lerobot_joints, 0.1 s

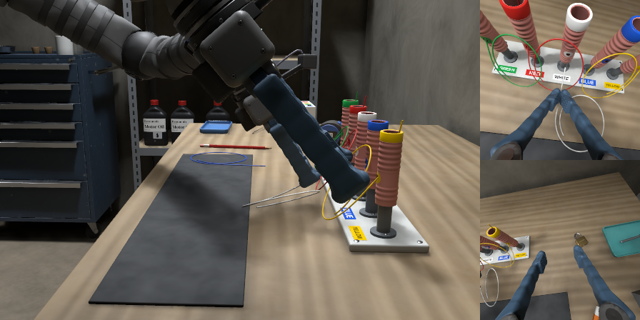R joints 64 61 -72 119 67 -89 93, 599 -304 150, 64 -7 -76, -11 -99 0, 60. L joints 56 15 -69 89 60 -99 89, 638 1 47, 53 -6 -85, -11 -99 0, 0. Camera 483 -712 270, 6 96 -26, 100 -6 0
{"right_j1.pos": 64.4, "right_j2.pos": 60.6, "right_j3.pos": -71.9, "right_j4.pos": 119.1, "right_j5.pos": 66.7, "right_j6.pos": -88.8, "right_j7.pos": 93.0, "right_grip.pos": 48, "left_j1.pos": 56.1, "left_j2.pos": 14.8, "left_j3.pos": -68.9, "left_j4.pos": 89.2, "left_j5.pos": 59.7, "left_j6.pos": -98.8, "left_j7.pos": 89.1, "left_grip.pos": 0}

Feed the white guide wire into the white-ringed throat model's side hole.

{"right_j1.pos": 64.4, "right_j2.pos": 60.5, "right_j3.pos": -71.8, "right_j4.pos": 119.1, "right_j5.pos": 66.7, "right_j6.pos": -88.8, "right_j7.pos": 93.0, "right_grip.pos": 48, "left_j1.pos": 57.3, "left_j2.pos": 14.2, "left_j3.pos": -68.1, "left_j4.pos": 88.6, "left_j5.pos": 61.3, "left_j6.pos": -100.0, "left_j7.pos": 88.9, "left_grip.pos": 0}
